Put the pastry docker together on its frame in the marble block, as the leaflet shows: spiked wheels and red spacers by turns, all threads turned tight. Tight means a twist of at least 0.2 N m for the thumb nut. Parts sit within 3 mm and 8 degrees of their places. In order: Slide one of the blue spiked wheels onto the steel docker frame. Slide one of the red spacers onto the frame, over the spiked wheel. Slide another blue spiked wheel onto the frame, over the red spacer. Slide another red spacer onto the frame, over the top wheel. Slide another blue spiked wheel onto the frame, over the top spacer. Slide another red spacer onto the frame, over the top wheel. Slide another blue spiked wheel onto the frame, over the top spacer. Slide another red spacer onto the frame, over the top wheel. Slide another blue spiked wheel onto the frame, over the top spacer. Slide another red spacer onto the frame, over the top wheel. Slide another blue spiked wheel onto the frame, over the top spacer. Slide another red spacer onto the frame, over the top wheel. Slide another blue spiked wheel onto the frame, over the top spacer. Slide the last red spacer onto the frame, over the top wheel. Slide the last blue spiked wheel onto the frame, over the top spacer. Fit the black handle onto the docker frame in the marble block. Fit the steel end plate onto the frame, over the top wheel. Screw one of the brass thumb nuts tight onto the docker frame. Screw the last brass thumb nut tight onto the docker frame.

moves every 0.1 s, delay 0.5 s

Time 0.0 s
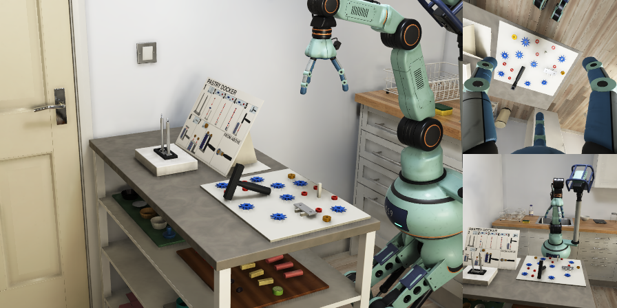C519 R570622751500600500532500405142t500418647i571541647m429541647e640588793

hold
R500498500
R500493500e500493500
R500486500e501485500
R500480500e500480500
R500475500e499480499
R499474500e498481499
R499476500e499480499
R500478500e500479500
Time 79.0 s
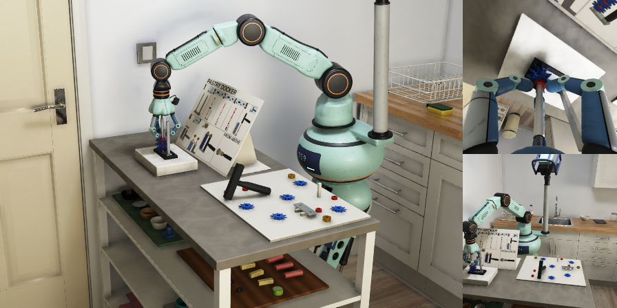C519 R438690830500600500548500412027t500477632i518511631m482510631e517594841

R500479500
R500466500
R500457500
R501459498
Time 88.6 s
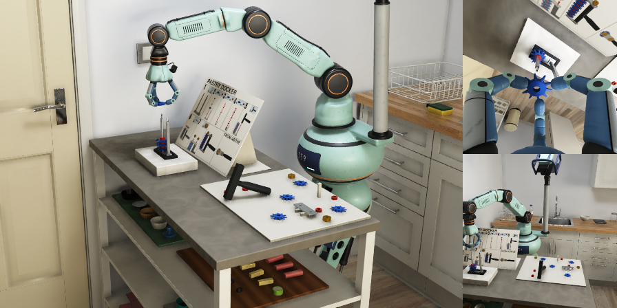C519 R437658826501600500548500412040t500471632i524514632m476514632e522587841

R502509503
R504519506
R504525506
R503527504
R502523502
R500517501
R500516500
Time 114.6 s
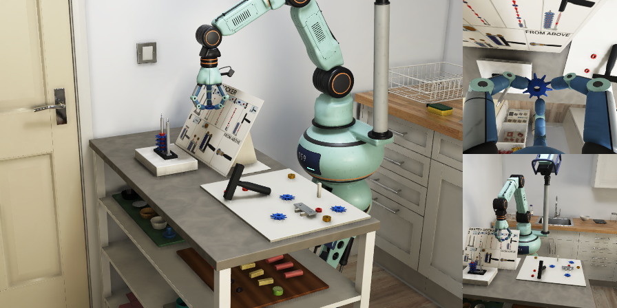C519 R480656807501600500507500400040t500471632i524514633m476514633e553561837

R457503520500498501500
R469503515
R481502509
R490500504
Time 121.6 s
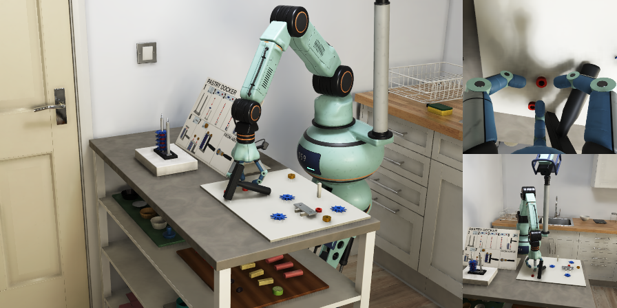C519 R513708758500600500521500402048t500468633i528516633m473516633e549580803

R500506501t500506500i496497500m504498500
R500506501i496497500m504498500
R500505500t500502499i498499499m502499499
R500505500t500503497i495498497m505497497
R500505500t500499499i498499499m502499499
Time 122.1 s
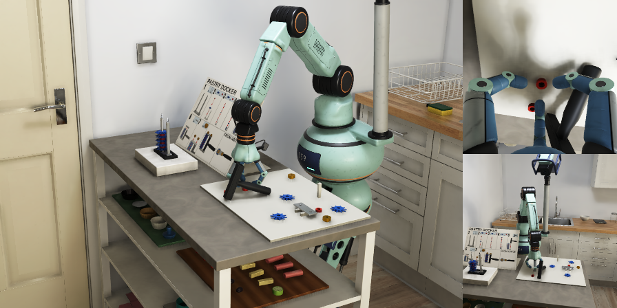C519 R513709758500600500521500402042t500471633i525515633m475514633e549581803

R500505500t500502499i495498498m504498498
R500505500t500498502i502501502m498501502
Rt500501500i498499500m502499500
Rt500500501i502501502m498501502
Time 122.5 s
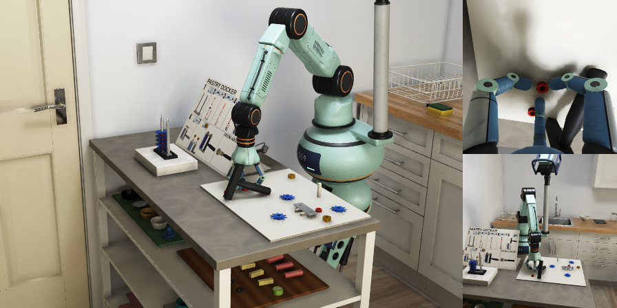C519 R513711759500600500521500402032t500477633i521512633m479512632e548582802

hold
hold
Rt500505501i496497501m504497501
Rt500501500i499499500m501499500
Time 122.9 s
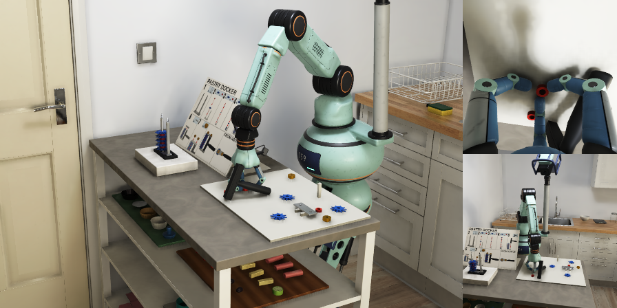C519 R513713759500600500521500402027t500477632i518511631m482511631e547583801

Rt500503499i495497498m505497498
Rt500506497i492496495m508496495
R500500500t500507497i491495495m509495495
R498491502
R495481505t500505498
R488475512m506497497
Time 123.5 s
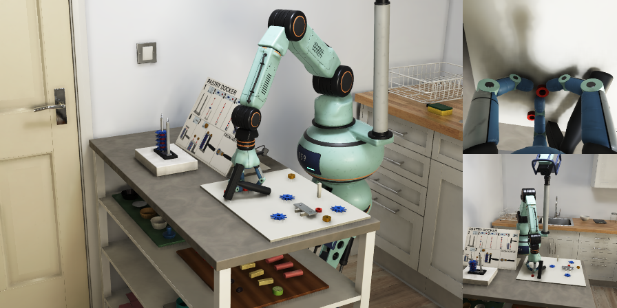C519 R513713759500600500521500402023t500480632i517510632m483510632e547583801

R481472519500499500500
R474472525500497500500
R469474530501496500500
R466476532501496500500
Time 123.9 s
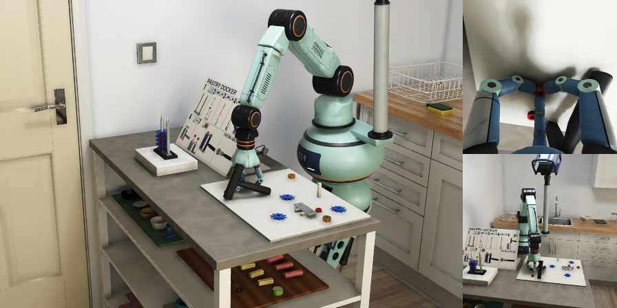C519 R513712759500600500521500402015t500484631i513507630m487507630e548582802

R466478532500496500500
R465478534500496500500
R465478534501496500500
R465478534501495500500
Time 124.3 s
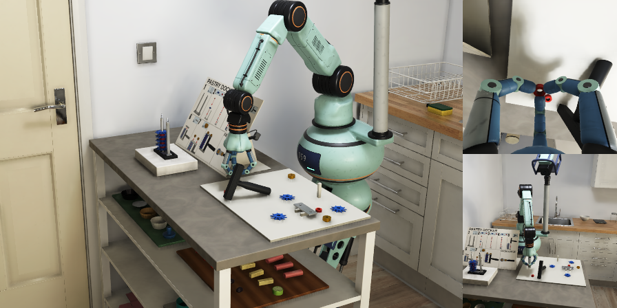C519 R505700767500600499523499403015t500484631i513508630m487508630e548576810

R466479533501495500500
R465478533501496500500
R465478533500496500500
R465478534500495500500
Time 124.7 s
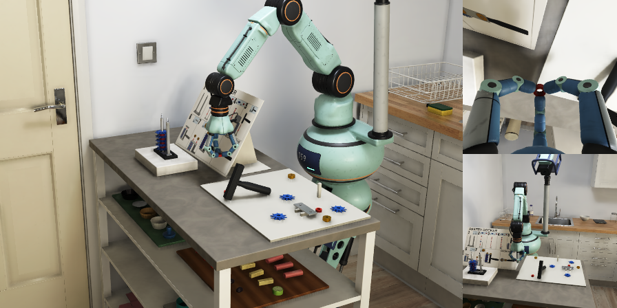C519 R489690781500600499529499404015t500484631i513508630m487508630e544572820

R466479534501495501500
R466479533501496501500
R465478533500496500500
R465479534500496500500
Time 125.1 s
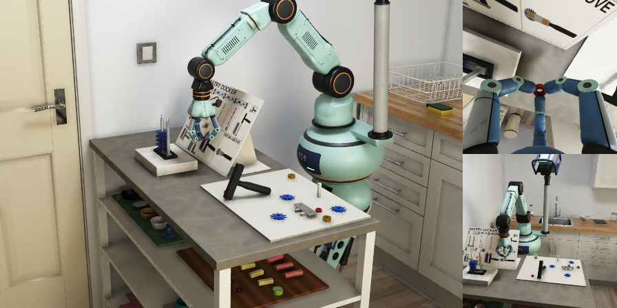C519 R474680795500600500536500407015t500484631i513508630m487508630e540572828

R465481534500496501500
R468486530
R473492526501499500500
R482500518
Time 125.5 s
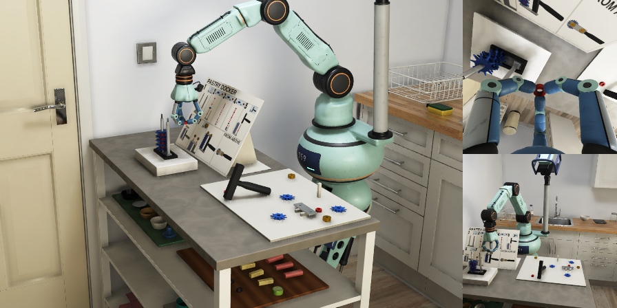C519 R458670810500600500543500410015t500484631i513508630m487508630e535574834

R490506509
R495506504
hold
hold
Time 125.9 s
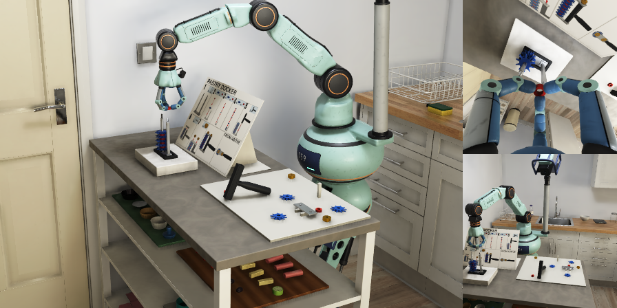C519 R443662824500600499547499412015t500484631i513508630m487508630e527581840

hold
hold
hold
hold
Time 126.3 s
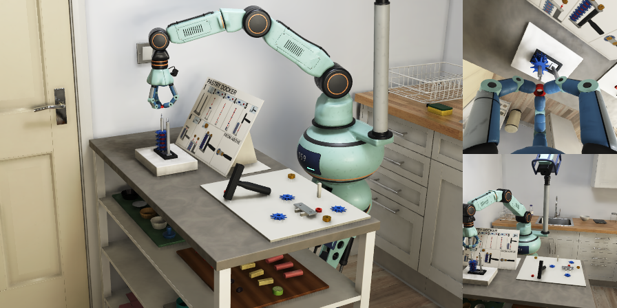C519 R438663830500600500548500412015t500484631i513508630m487508630e522586842

R501509501
R502518501
R502521501
R501519501
R500516500
R500515500
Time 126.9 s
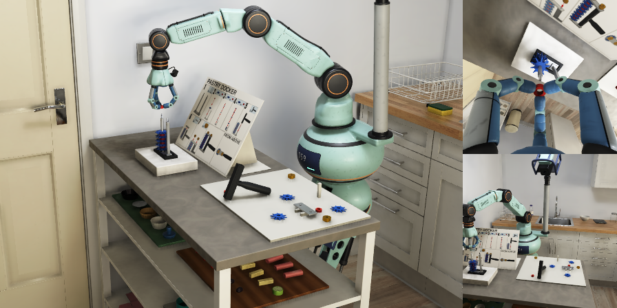C519 R438663830500600500548500412015t500484631i513508630m487508630e522586842

R500519500
R500523500
R500522500
R500516500
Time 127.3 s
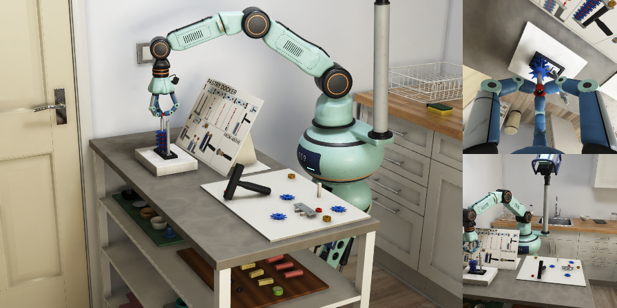C519 R438671830500600500548500412015t500484631i513508630m487508630e521587842

R500509500
hold
hold
hold
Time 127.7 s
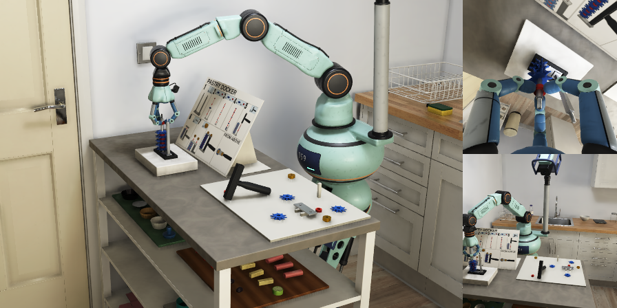C519 R438680830500600500548500412015t500484631i513508630m487508630e519590842

Rt500502499i497499499m503498499
Rt500500501i499500500m501500500
Rt500498500i502501500m498501500
Rt500496500i504502500m496502500
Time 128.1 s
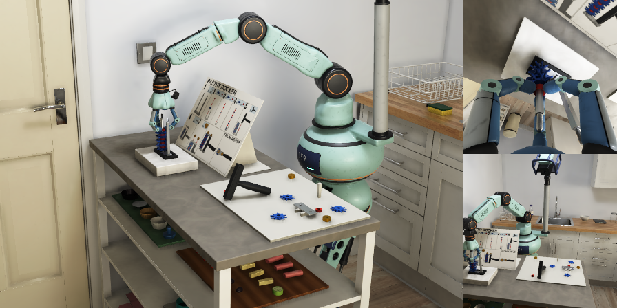C519 R438684830500600500548500412015t500484631i513508630m487508630e518592841

Rt500489501i510505500m490505500
Rt500485501i513507501m487507501
Rt500489501m490506501
hold
Ri502501501
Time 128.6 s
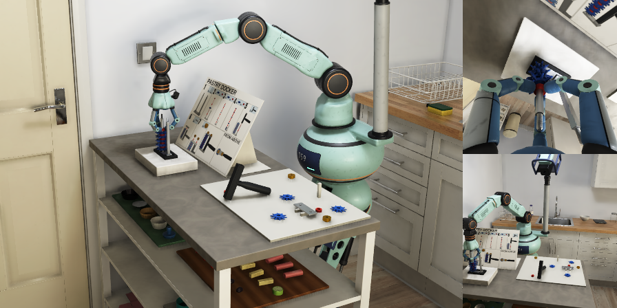C519 R438684830500600500548500412017t500483632i514508631m486508631e518592841

hold
R500494500
R500484500
R500473500
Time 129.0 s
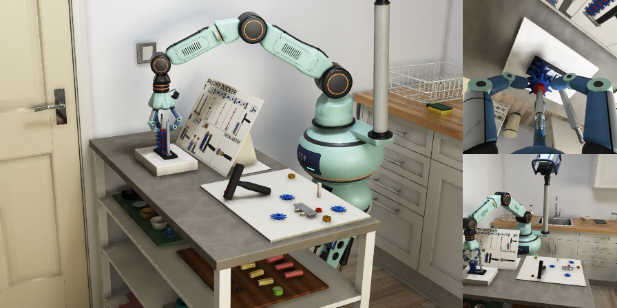C519 R438684830500600500548500412043t500469633i525514632m475514632e518592841

R501464499
R503463497
R507468494
R513476489
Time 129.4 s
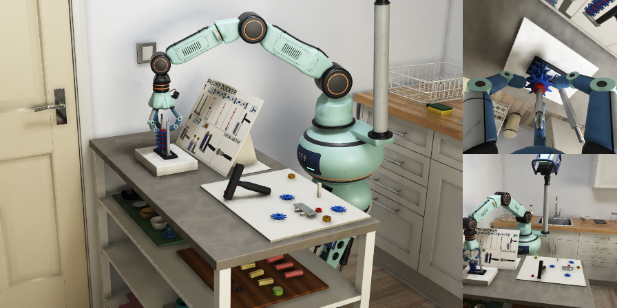C519 R438683830500600500548500412047t500468633i527516633m473516632e519591842

R519485484
R524494479500501500500
R530501474500502500500
R535507470500503500500
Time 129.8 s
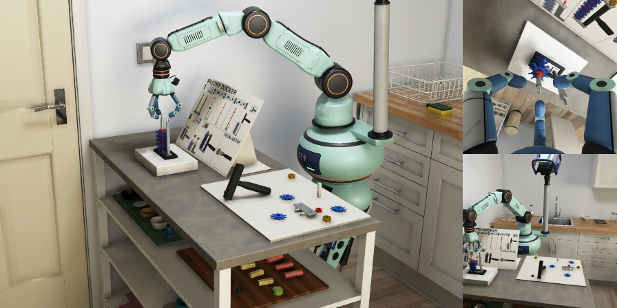C519 R439669829500600500548500412047t500468633i527515633m473516632e522586842

R539512467500504499500
R540514467500504499500
R540515466499504500500
R540514465499504500500
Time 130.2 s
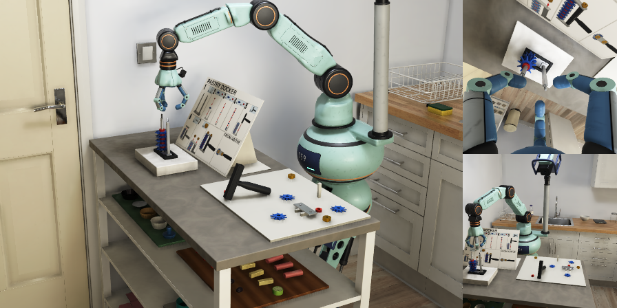C519 R447662823500600500547500412047t500468633i527515633m473516632e529578839

R540514466500504499500
R541515465500504499500
R540515465499504500500
R539514467499504500500
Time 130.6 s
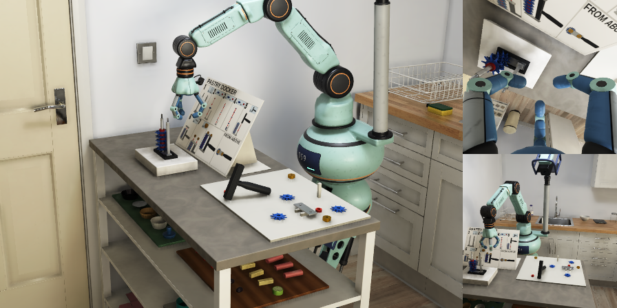C519 R463667809500600501542501409047t500468633i527515633m473516632e539571834

R540514466500505499500
R540515466500504499500
R540515466499504499500
R539514466499504500500
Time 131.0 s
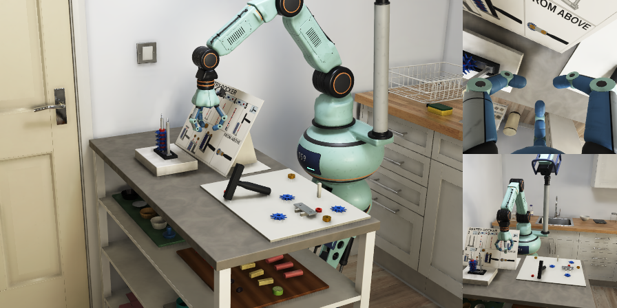C519 R482674794500600501537501407047t500468633i527515633m473516632e547566829

R539515466500504500500
R540515466500504499500
R541515466499504499500
R539514466499504500500
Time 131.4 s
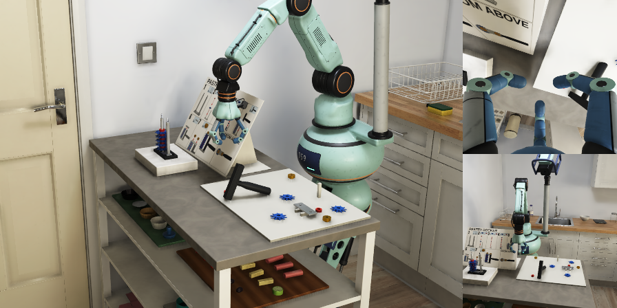C519 R499680779500600501530501405047t500468633i527515633m473516632e553565823

R539514466499504500500
R539516467499503499500
R537519468499502499500
R531522473500502500500
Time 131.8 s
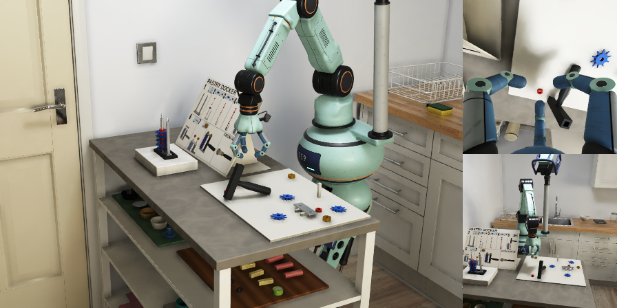C519 R517687764500600501524501403047t500468633i527515633m473516632e558567814

R525526479
R516524487
R508520493
R502513497
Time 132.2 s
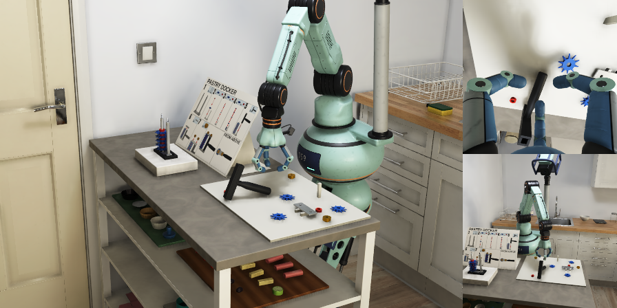C519 R535693750500600500518500402047t500468633i527515633m473516632e564570805

R501507500
R500503500
hold
hold
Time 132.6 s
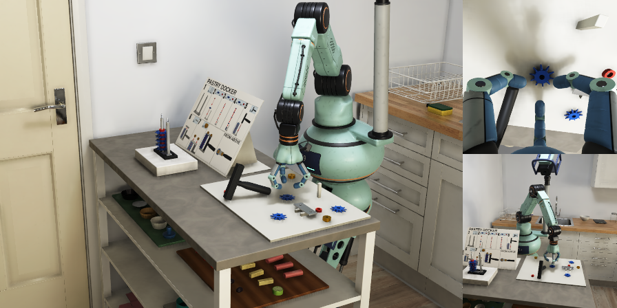C519 R547704741499600501517501401047t500468633i527515633m473516632e567577795

hold
R500506500
R499512500
R499513500
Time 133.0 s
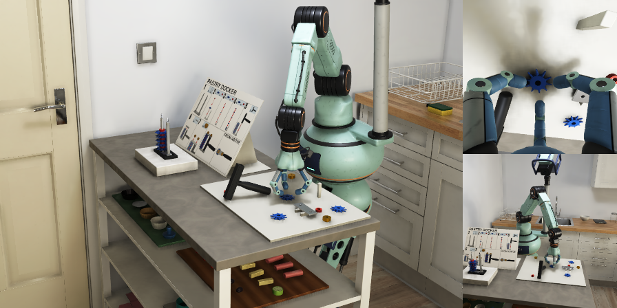C519 R547708740500600500517500401047t500468633i527515633m473516632e566579793

R500512499
R500507500
hold
Ri501501501m499500501
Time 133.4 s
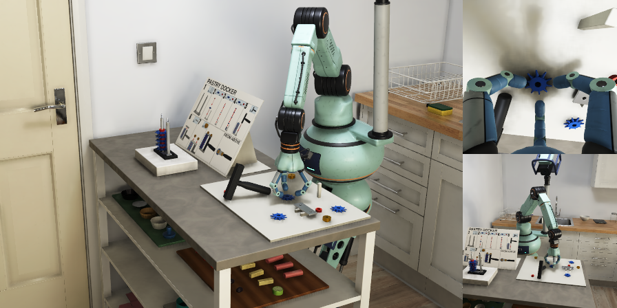C519 R547710740500600500517500401047t500468633i527515633m473516632e566580792

hold
hold
Rt500505500i496498501m504497501
Rt500500501i499499500m501499500
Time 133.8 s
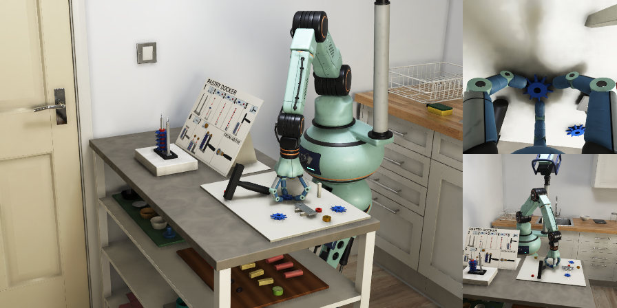C519 R547713740500600500517500401046t500469632i527515632m473516632e565583790

Rt500502499i495497498m504497498
hold
R500500500t500504498i494497498m506497498
R500491500t500504499
R500481501
R497473503
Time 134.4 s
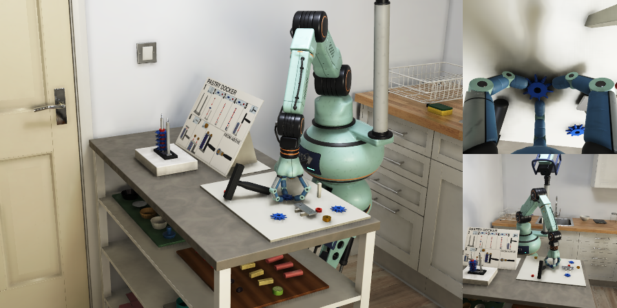C519 R547713740500600500517500401043t500471633i526515632m474515632e565583790

R493468505
R488469510
R483473514
R477477518500499499500
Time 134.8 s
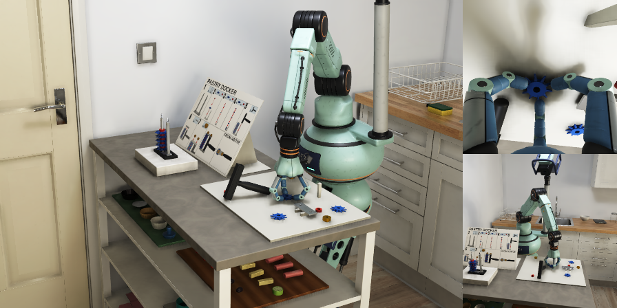C519 R547712740500600500517500401040t500471632i524514631m476514632e565582791

R472481522500498500500
R467484527500497500500
R463485530501497500500
R462486531501496500500
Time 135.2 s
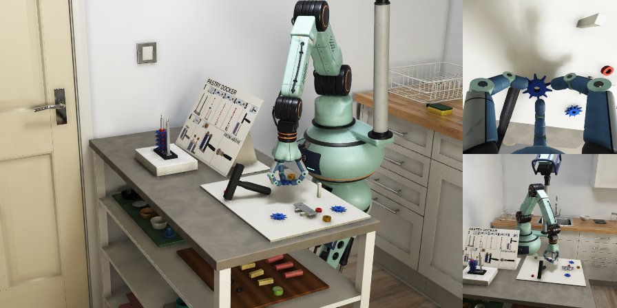C519 R544699742500600500517500401040t500471632i524514632m476514632e566574798

R462488531500496500500
R462488531500496501500
R461487533501496501500
R460486532501496500500
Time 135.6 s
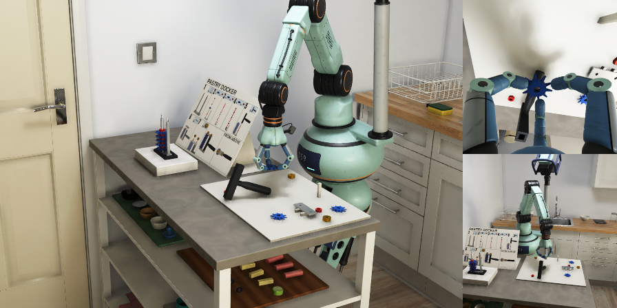C519 R532690752500600499520499402040t500471632i524514632m476514632e563569807

R460487531501496500500
R461488532501496501500
R462488532500496501500
R461487532500496500500
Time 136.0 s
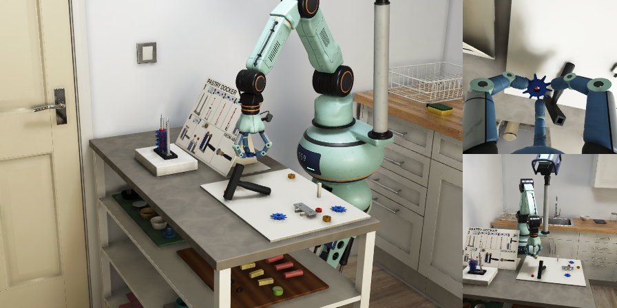C519 R515684765500600499525499403040t500471632i524514632m476514632e558566816

R461487531501496500500
R461487531501496501500
R462488531500496501500
R461487532500496500500
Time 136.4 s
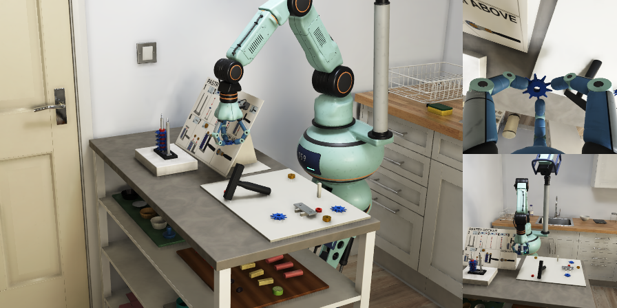C519 R497678779500600500532500405040t500471632i524514632m476514632e552566823

R461487532501496500500
R461488532501496501500
R460488532500496501500
R461487531500497500500
